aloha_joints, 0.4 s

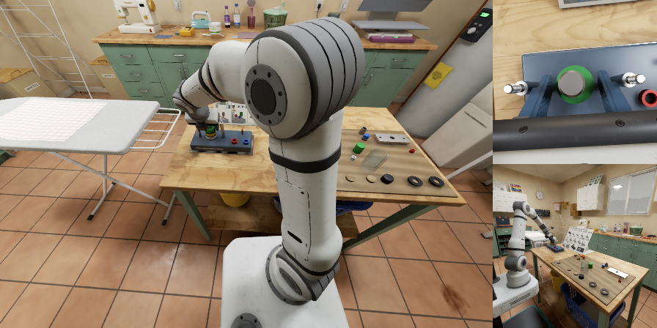R joints -37 15 106 -32 41 -116, 557 273 97, 50 -6 -86, -11 -99 0, 53. Torso joints 321. Base. Camera 0 147 527, 63 -3 -77, -5 -100 0
[-0.640, 0.268, 1.841, -0.560, 0.711, -2.019, 0.49, 0.321, 0.000, 0.000, 0.000]

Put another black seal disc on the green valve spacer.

[-0.658, 0.232, 1.847, -0.548, 0.744, -2.022, 0.49, 0.321, 0.000, 0.000, 0.000]
